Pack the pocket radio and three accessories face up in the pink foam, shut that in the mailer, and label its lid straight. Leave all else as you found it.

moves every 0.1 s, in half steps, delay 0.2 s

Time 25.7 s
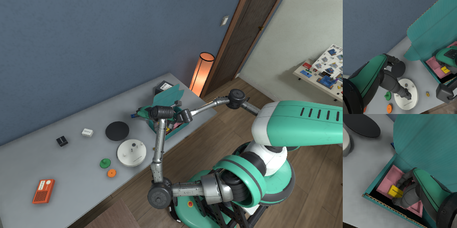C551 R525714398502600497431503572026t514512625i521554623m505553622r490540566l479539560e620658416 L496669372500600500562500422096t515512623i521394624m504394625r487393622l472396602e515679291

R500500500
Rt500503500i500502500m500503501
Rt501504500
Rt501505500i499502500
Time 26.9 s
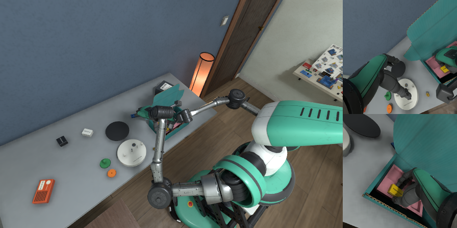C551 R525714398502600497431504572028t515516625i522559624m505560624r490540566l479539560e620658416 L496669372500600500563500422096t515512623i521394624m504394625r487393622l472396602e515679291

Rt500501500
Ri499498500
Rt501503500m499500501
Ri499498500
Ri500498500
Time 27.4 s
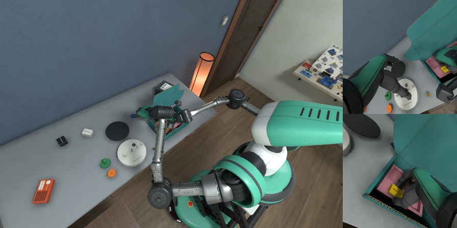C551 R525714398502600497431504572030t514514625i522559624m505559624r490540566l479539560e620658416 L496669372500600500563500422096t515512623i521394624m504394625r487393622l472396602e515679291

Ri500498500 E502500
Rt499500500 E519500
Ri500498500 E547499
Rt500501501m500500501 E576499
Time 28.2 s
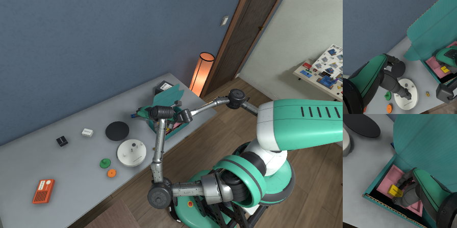C551 R525714398502600497431503573028t514514625i521557624m504558625r490540566l479539560e620658416 L496669372500600500562500422096t515512623i521394624m504394625r487393622l472396602e515679291

Rt500499499i499502501m500502500
Rt500498499i500503501
Ri501502500m500500499
Rt500501499i501502500
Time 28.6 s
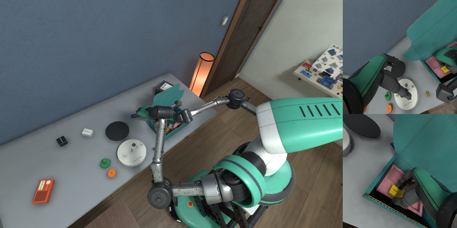C551 R525714398502600497431503572029t514514625i520558625m504559625r490540566l479539560e620658416 L496669372500600500563500422096t515512623i521394624m504394625r487393622l472396602e515679291

Rt501502500i501502500m500499500
R500496500t501503500i501501500
R502484499i501500500
R503468497t500501500i500499500
R503442497
R507418496i499499500
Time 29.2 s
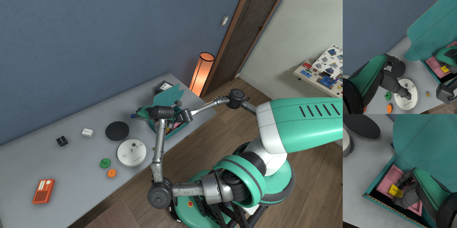C551 R525713398502600497431504572028t514516624i522560625m504559625r490540566l479539560e620657417 L496669372500600500563500422096t515512623i521394624m504394625r487393622l472396602e515679291

R522408490501492502500
R539406485502484501500
R554406491505480505500
R563410501509478510500e561472541
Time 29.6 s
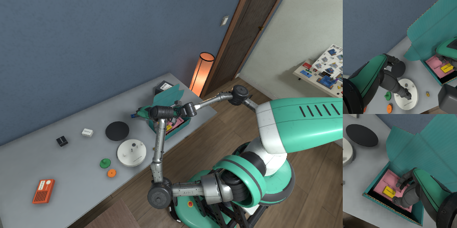C551 R528697396501600498429503571028t514516624i521559625m504559625r490540566l479539560e622650418 L496669372500600500562500422096t515512623i521394624m504394625r487393622l472396602e515679291

R563422517513478515500
R559434533514478521500
R553448547515480525500
R549462555516484529500
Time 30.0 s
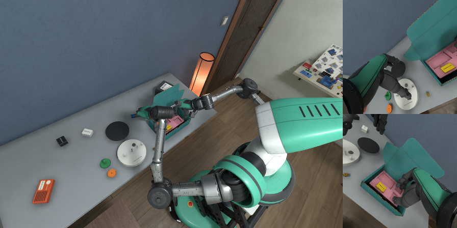C551 R540678397493600504420492559027t514516624i521558625m504559625r490540566l479539560e635643427 L496670372500600500562500422096t515512623i521394624m504394625r487393622l472396602e515679291

R544474560517486531500
R539482566517488531500
R539488570517490531500
R539492572516492533500
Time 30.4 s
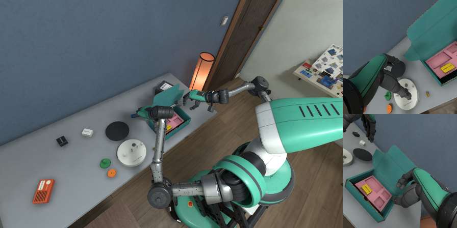C551 R549669407474596514417471547027t514516624i521558625m504559625r490540566l479539560e657644435 L496669372500600500562500422096t515512623i521394624m504394625r487393622l472396602e515679291

R538496576516494533500
R536498577515496531500
R528500556511498524500
R518502534506498515500
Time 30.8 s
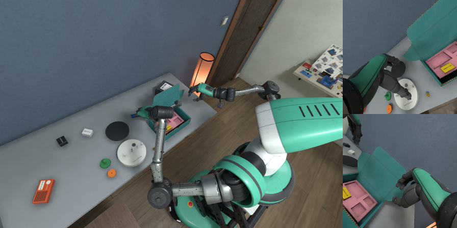C551 R557666425449582524425443535027t514516624i521558625m504559625r490540566l479539560e680652436 L496669372500600500562500422096t515512623i521394624m504394625r487393622l472396602e515679291

R511502524505500509500
R511500524503500510500
R513500525503500510500
R510500522505500509500e521528492
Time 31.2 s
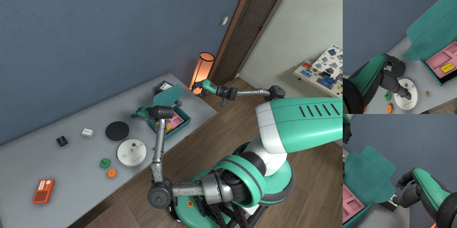C551 R561666434438574528433432530027t514516624i521558625m504559625r490540566l479539560e691657433 L496669372500600500562500422096t515512623i521394624m504394625r487393622l472396602e515679291

R510500520505500509500e513564488
R514500527505500511500e513590480
R521502536506502513500e515596471
R524502539506502513500e513588465
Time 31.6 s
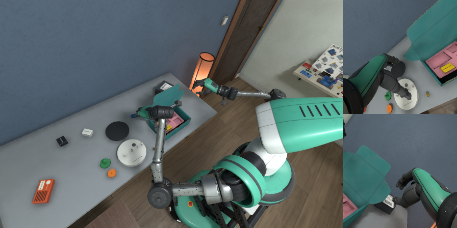C551 R564666440433568530438427528027t514516624i521558625m504559625r490540566l479539560e695664431 L496669372500600500562500422096t515512623i521394624m504394625r487393622l472396602e515679291

R524502541506502513500e512574463
R524500539506502513500e511562466
R538500552507506517500e518558460
R555500570510510520500e528556451
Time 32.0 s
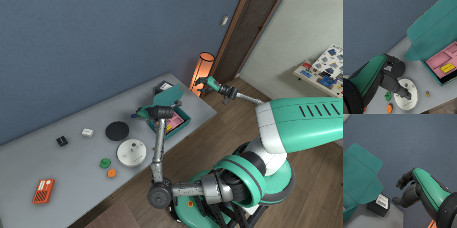C551 R568666447428561532444421525027t514516624i521558625m504559625r490540566l479539560e698682424 L496669372500600500562500422096t515512623i521394624m504394625r487393622l472396602e515678291

R571496575509512518500e531546450
R582490568508516512500e531536454
R591482555503520503500e539514460
R594476540497522497500e551486469
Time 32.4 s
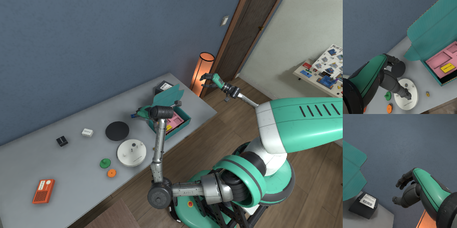C551 R580665462423548541457413523027t514516624i521558625m504559625r490540566l479539560e704693415 L496669372500600500562500422096t515512623i521394624m504394625r487393622l472396602e515678291

R596468525493524490500
R596464510487526485500
R566470500490518488500
R526486497
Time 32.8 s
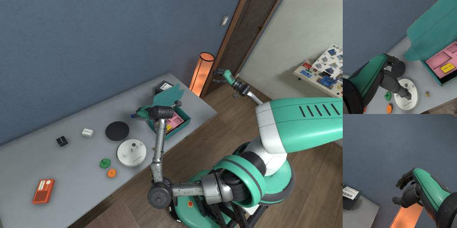C551 R598661471429549551461413528027t514516624i521558625m504559625r490540566l479539560e715690408 L496669372500600500562500422096t515512623i521394624m504394625r487393622l472396602e515679291

hold
hold
hold
hold
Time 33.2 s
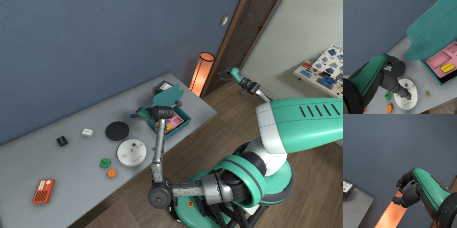C551 R610657472438555555458417537027t514516624i521558625m504559625r490540566l479539560e721686405 L496669372500600500563500422096t515512623i521394624m504394625r487393622l472396602e515679291

hold
R499500498
hold
hold
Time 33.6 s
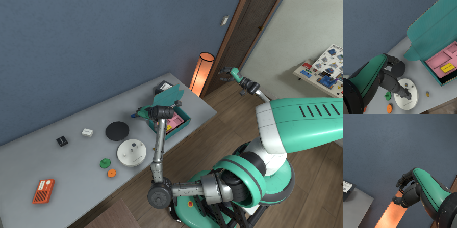C551 R610657472438555555458417537027t514516624i521558625m504559625r490540566l479539560e721686405 L496669372500600500562500422096t515512623i521394624m504394625r487393622l472396602e515679291

hold
R502496499 L500496500
R501486498e502486499 L500488500e502490499
R501474498e504470499 L501474498e506476498
R503460497e504456499 L503458497e508460498
R503450497e504448501 L503450497501500502500e508454500
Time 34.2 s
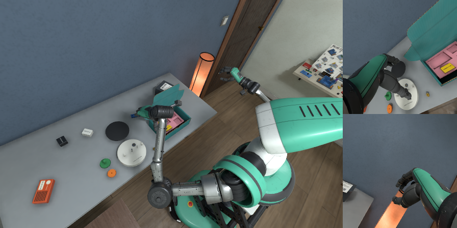C551 R610656472438556555458417537027t514516624i521558625m504559625r490540566l479539560e721685405 L496668372500600499562500422096t515512623i521394624m504394625r487393622l472396602e515678291

R501446498e503442503 L502446499e507452502
R500454500e502446501 L500454500e506456500
R499462502e502454499 L498460501e508458498
R498460501e501456498 L498462501e508460498
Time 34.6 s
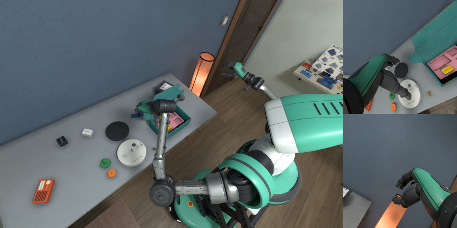C551 R610645471437555555459417537027t514516624i521558625m504559625r490540566l479539560e722673406 L496658371499600500562501422096t515512623i521394624m504394625r487393622l472396602e516668292

R500460500e501454498 L500460500e508458498
R502462499e503454497 L502462499e508458498
R500460500e504452499 L501460502e508458498
R498462501e502452499 L501460502e506458498
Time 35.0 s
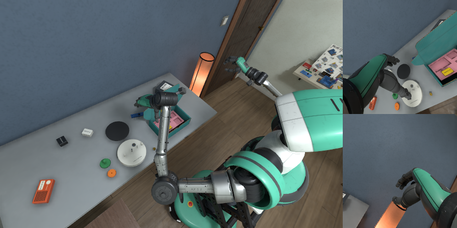C551 R610637472438555555458417537027t514516624i521558625m504559625r490540566l479539560e722663405 L496650372499600500563501422096t515512623i521394624m504394625r487393622l472396602e518659291

R501462502e502454499 L498462501e506460500
R501464502e502456499 L498464501499500498500e506462500
R500468500e501458498 L500468500e506464500
R498478501e500466494 L500478500e509470495
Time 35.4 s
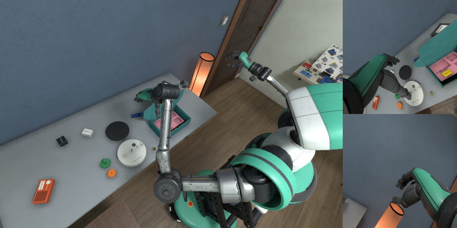C551 R610629472438556555458417537027t514516624i521558625m504559625r490540566l479539560e723653405 L496641372499600500562501422096t515512623i521394624m504394625r487393622l472396602e519650291

hold
hold
hold
hold
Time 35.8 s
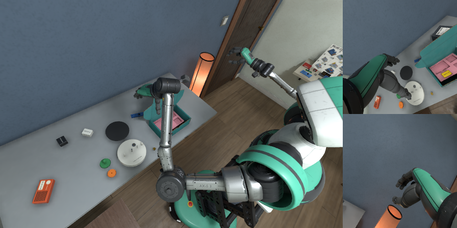C551 R610622472437555555459417537027t514516624i521558625m504559625r490540566l479539560e723646404 L496635372500600500562500422096t515512623i521394624m504394625r487393622l472396602e521643291

hold
hold
B502506497
L500498500 B507516492
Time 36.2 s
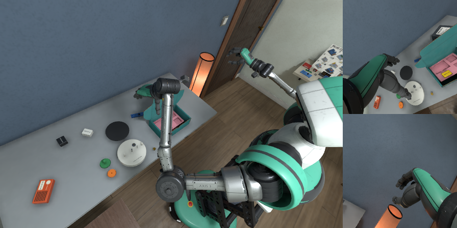C551 R610623472438556555458417537027t514516624i521558625m504559625r490540566l479539560e723646404 L496636372500600500562500422096t515512623i521394624m504394625r487393622l472396602e521644291

R493498498499500498500 B513527486
B518538480
B522547476
B525552473
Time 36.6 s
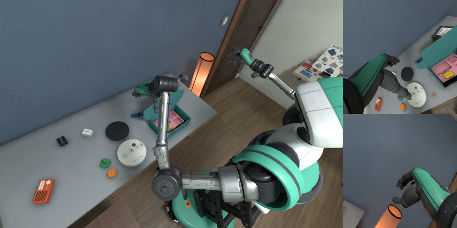C551 R610623471438555556460417538027t514516624i521558625m504559625r490540566l479539560e718646401 L494635373499600500561500421096t515512623i521394624m504394625r487393622l472396602e513644292

B527555471
B527555471
B526552472
B523547475
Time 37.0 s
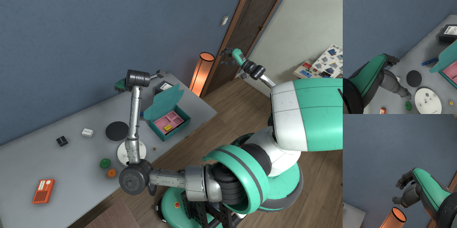C551 R595623467444556561462417541027t514516624i521558625m504559625r490540566l479539560e701645389 L471636379500600500554500416096t515512623i521394624m504394625r487393622l472396602e487644297

B519540479
B514530485
B508518491
hold
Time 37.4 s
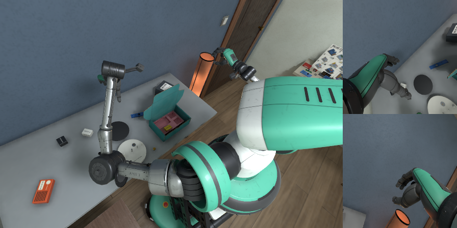C551 R583623466449556565465417544027t514516624i521558625m504559625r490540566l479539560e684645379 L453636387500600500548500412096t515512623i521394624m504394625r487393622l472396602e464644303

hold
hold
hold
hold
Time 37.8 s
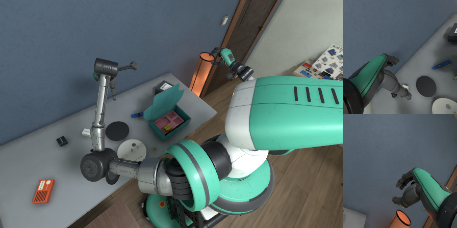C551 R581623465450556566466417545027t514516624i521558625m504559625r490540566l479539560e680645377 L450636389500600500546500411096t515512623i521394624m504394625r487393622l472396602e459644305

hold
hold
hold
hold
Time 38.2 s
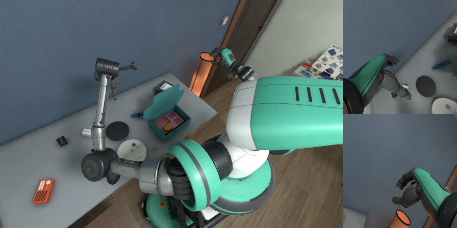C551 R581623465450556566466417544027t514516624i521558625m504559625r490540566l479539560e680645377 L450636389500600500546500411096t515512623i521394624m504394625r487393622l472396602e459644305

hold
Li501500500r500513502l500503502
Li502500500m501500500r501546492l502524507
Li502500500m502500500r502561468l506556494
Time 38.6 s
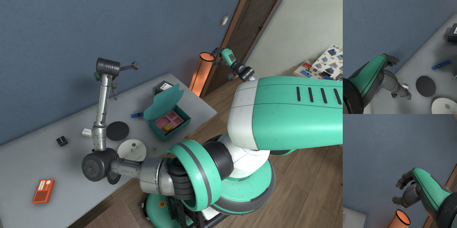C551 R582623465450556566466417544027t514516624i521558625m504559625r490540566l479539560e680645377 L451635389499600500546500411096t515512623i521394624m504394625r487393622l472396602e459644305

Lm502500500r502549450l507561465
Lr502521458l504537454
Ll501509465
Ll500500488
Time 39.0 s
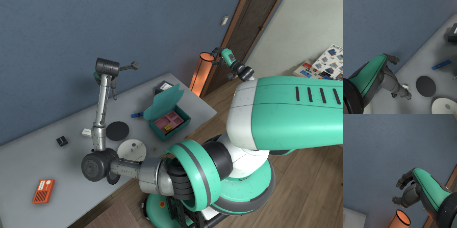C551 R582623465450556566466417544027t514516624i521558625m504559625r490540566l479539560e680645377 L450635389500600500546500411096t515512623i523394624m506394625r489456591l477452596e459644305

Lt500498501i498503501m498502500r500500495l501500496
Lt501493501i498505501m498516501
Li499518504m498518501
Lt501496501i501518503m499516501
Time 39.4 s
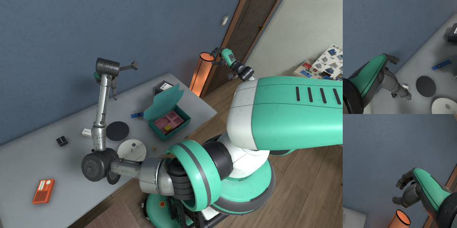C551 R582623465450556566466417544027t514516624i521558625m504559625r490540566l479539560e680645377 L450635389499600500546500411096t515512623i523395624m506394625r490460570l478462562e459644305

Li501518502m499514500
Li500518500m500513500
Li499517499m500513500
Li499514499m500512500
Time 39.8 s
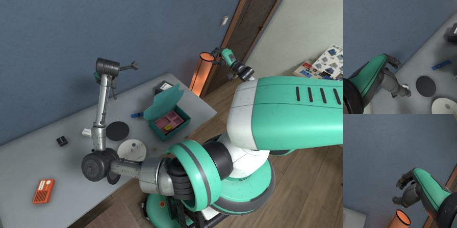C551 R582623465450556566466417544027t514516624i521558625m504559625r490540566l479539560e680645377 L450635389499600500546500411076t516506625i522415628m503415627r490460567l479462561e459644305

Li499509498m500512499
Li499505498m501509499
Li500503498
hold
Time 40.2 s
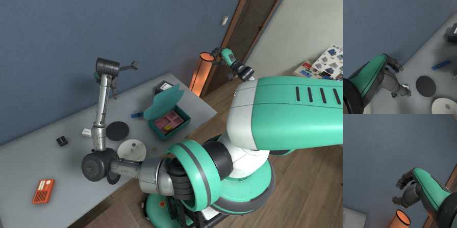C551 R582623465450556566466417544027t514516624i521558625m504559625r490540566l479539560e680645377 L450635389500600500546500411060t516506625i521433627m503429627r490460567l479462561e459644305

Lm500501500
hold
L487504496502490499500
L469508487503474496500
L457512482502464495500
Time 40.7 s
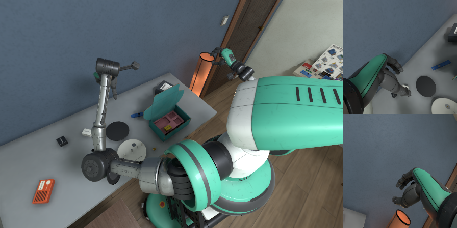C551 R582623465450556566466417544027t514516624i521558625m504559625r490540566l479539560e680645377 L450635389500600500546500411054t516506625i521437625m504437626r490460567l479462561e459644305

L454516481503464496500
L452522480503464496500
L452524480503464496500
L449528479504464498500
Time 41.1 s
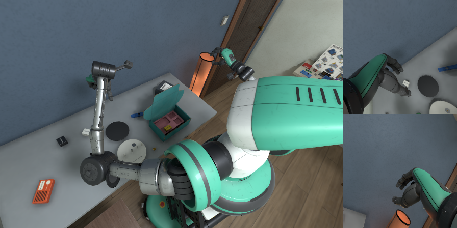C551 R582623465450556566466417544027t514516624i521558625m504559625r490540566l479539560e680645377 L442638386502600502565500424054t516506625i521437625m504437626r490460567l479462561e459645301

L446534478504464498500
L445538476505464497500
L445540476505462497500
L445544476504462498500
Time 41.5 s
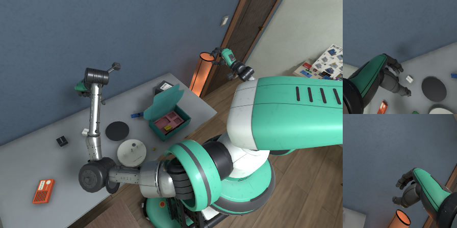C551 R582623465450556566466417544027t514516624i521558625m504559625r490540566l479539560e680645377 L431644381504600506583500444054t516506625i521437625m504437626r490460567l479462561e459647296

L443546477504464498500
L443550477504464500500
L443554475504464500500
L444556474504464500500
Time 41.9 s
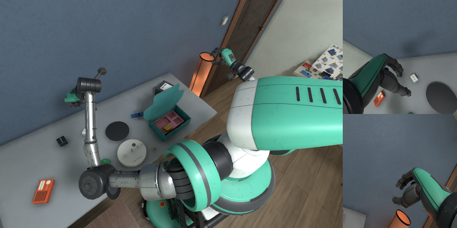C551 R582623465450556566466417544027t514516624i521558625m504559625r490540566l479539560e680645377 L419654376504599511595500470054t516506625i521437625m504437626r490460567l479462561e460649292

L445556476504464500500
L446558478505464502500
L445560476505464502500
L446562478505464502500
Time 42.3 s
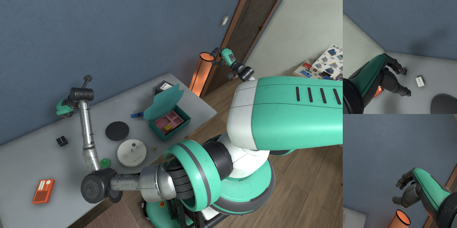C551 R582623465450556566466417544027t514516624i521558625m504559625r490540566l479539560e680645377 L408664371501599514600500493054t516506625i521437625m504437626r490460567l479462561e461653290

L446564478505464502500e505510511
L449566479505462502500e505508515
L452566480504462503500
L454566481504464503500
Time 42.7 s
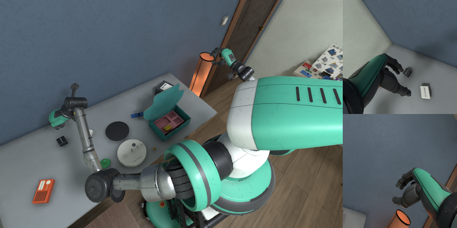C551 R582623465450556566466417544027t514516624i521558625m504559625r490540566l479539560e680645377 L396678367496598518598500520054t516505625i521437625m504437626r490460567l479462561e463656291

L455566482505464504500
L461562484505466504500
L467556488504470503500
L476542492504478503500
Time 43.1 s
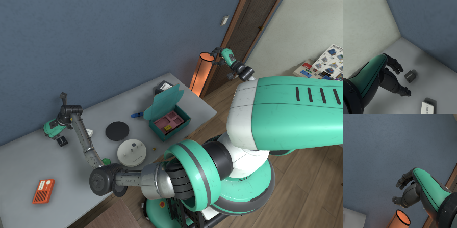C551 R582623465450556566466417544027t514516624i521558625m504559625r490540566l479539560e680645377 L383694361489597520587500550054t516505625i521437625m504437626r490460567l479462561e465657298

L487524496502486504500
L494508496
L498500501500498500500
L500500500
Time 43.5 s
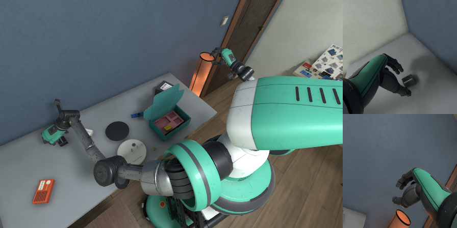C551 R581623465450556566466417545027t514516624i521558625m504559625r490540566l479539560e680645377 L378704359484597520577500564054t516505625i521437625m504437626r490460567l479462561e466657305

hold
hold
hold
hold
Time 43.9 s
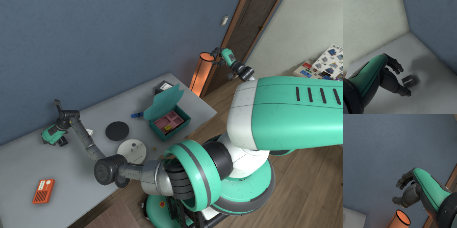C551 R582623465450556566466417544027t514516624i521558625m504559625r490540566l479539560e680645377 L377704359483597520576500565054t516505625i521437625m504437626r490460567l479462561e466657305

L494520501500496500500
L487540502500494500500
L490542503500494500500
L495534503
L498526501
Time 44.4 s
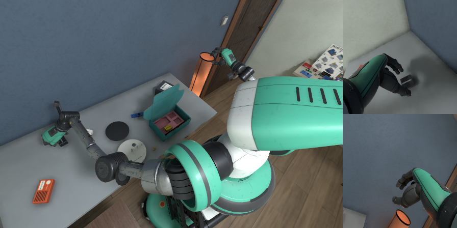C551 R582623465450556566466417544027t514516624i521558625m504559625r490540566l479539560e680645377 L376709359483597519575500566054t516505625i521437625m504437626r490460567l479462561e466656309

L502524499
L502524499
L500522500
L500514500
